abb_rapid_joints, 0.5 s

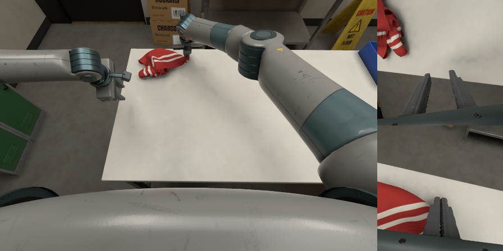R joints 73 -4 -98 35 -115 52 -134, 863 12 818, 45 3 -89, 7 -100 0, 3. L joints 79 54 -103 124 49 -72 -5, 566 276 891, 38 3 -93, -92 -9 -38, 40. Torso joints 768. Base. Head 0 63. Camera 120 2 1473, 45 0 -89, 0 -100 0
T_ROB_R: MoveAbsJ [73.1,-3.7,-97.6,34.7,-114.7,51.8,-134.3], vmax, fine, tool0;
T_ROB_R: g_MoveTo 2.7;
T_ROB_L: MoveAbsJ [79.3,54.1,-103.0,124.4,49.2,-72.5,-5.1], vmax, fine, tool0;
T_ROB_L: g_MoveTo 40.3;
Set_torso [768.1];
Set_base [0.0,0.0,0.0];
Set_head [0.1,62.9];

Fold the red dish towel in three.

T_ROB_R: MoveAbsJ [75.3,-0.2,-98.7,43.9,-117.3,53.4,-127.7], vmax, fine, tool0;
T_ROB_R: g_MoveTo 5.3;
Set_base [-0.1,-0.2,0.0];
